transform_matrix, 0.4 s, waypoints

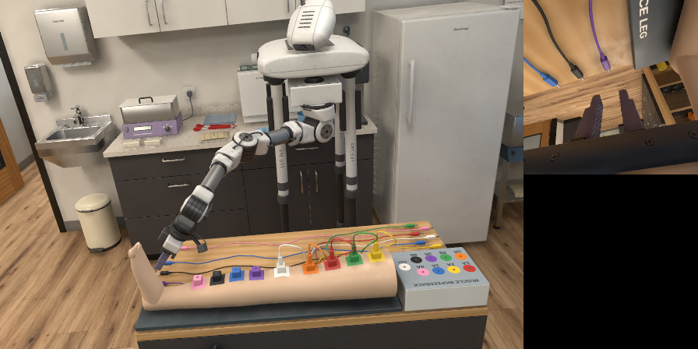R 787 -560 946, 0 -60 -80, 100 -6 4, 25. Base. Camera 1872 -174 1712, -91 -4 -42, 0 100 -9
matrix: 0.069 0.998 -0.002 0.787 0.796 -0.056 -0.603 -0.560 -0.601 0.040 -0.798 0.946; gripper: 0.025
base: 0.000 0.000 0.000

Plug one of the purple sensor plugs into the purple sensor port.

matrix: -0.004 1.000 -0.004 0.788 0.760 0.001 -0.650 -0.568 -0.650 -0.005 -0.760 0.876
